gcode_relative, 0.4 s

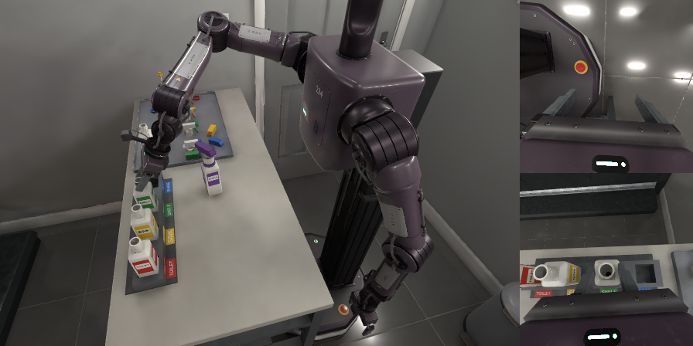R 638 -60 1005, 57 5 -82, 10 -100 0, 42. L -58 281 445, -1 0 -100, 0 100 0, 110. Base. Camera 402 613 1625, -14 -71 -69, -98 20 0

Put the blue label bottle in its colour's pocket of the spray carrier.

T1 G91 G1 X0.4 Y-1.1 Z23.1 A-0.1 B0.1 C0.0 S55.9
